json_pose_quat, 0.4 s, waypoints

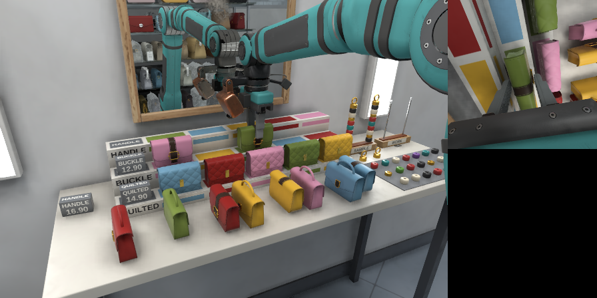R 794 -69 133, 0 0 -100, -100 3 0, 42. Base. Camera 77 345 436, 84 -37 -40, -41 -91 -1
{"arm": {"position": [0.794, -0.069, 0.133], "rotation": [0.000, -0.696, 0.718, 0.000], "gripper": 0.042}, "base": [0.000, 0.000, 0.000]}

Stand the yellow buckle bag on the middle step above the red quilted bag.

{"arm": {"position": [0.794, -0.068, 0.151], "rotation": [0.000, -0.690, 0.724, 0.001]}}
